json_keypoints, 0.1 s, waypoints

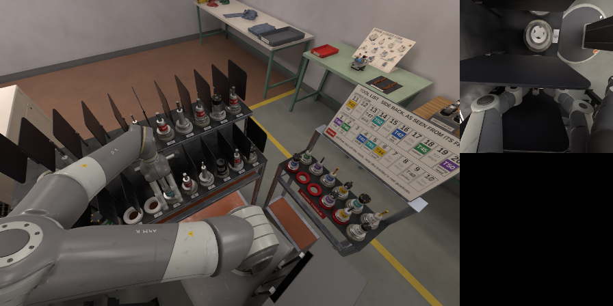R 483 73 1130, 1 0 -100, -99 16 -1, 25, tips 0 -26 176, 30 124 158, 0 23 178, -30 123 158. Base. Head -40 52. Camera -2 109 1841, 47 -40 -79, -64 -77 0
{"arm": {"points": [482.4, 73.4, 1249.8, 505.4, 69.6, 1129.9, 460.8, 76.8, 1129.6], "thumb": [0.0, -25.5, 175.8], "index": [30.3, 123.9, 157.6], "middle": [0.0, 23.0, 177.8], "ring": [-30.3, 123.4, 157.9]}, "base": [0.0, 0.0, 0.000], "head": [-0.699, 0.908]}

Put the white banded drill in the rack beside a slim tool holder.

{"arm": {"points": [476.2, 65.8, 1329.8, 498.7, 62.0, 1209.9, 454.6, 69.2, 1209.7], "thumb": [0.0, -25.4, 175.7], "index": [30.3, 124.4, 157.7], "middle": [0.0, 21.6, 177.9], "ring": [-30.3, 123.9, 156.9]}, "head": [-0.704, 0.906]}
